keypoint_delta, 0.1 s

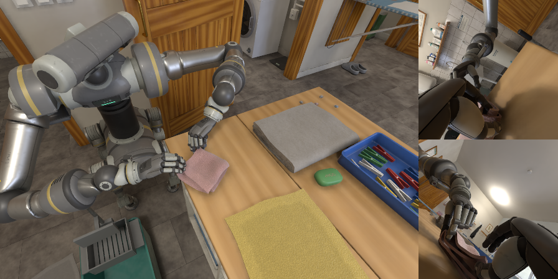R -93 520 359, 81 56 16, 55 -83 11, 24, tips 13 22 104, 17 58 105, 4 59 105, -11 56 102, -23 58 92. L -37 540 440, 2 92 -40, 81 22 54, 9, tips 13 -23 105, 13 -55 105, 5 -36 61, -8 -34 54, -18 -33 49. Camera 563, 0 74 67, 100 0 0

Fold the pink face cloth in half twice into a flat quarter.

R501500500502497500497504499t500501500i500500501m500499500r500499500l500499500 L500500500497499498504501503t500500500i500501500m500500500r500500500l499500499
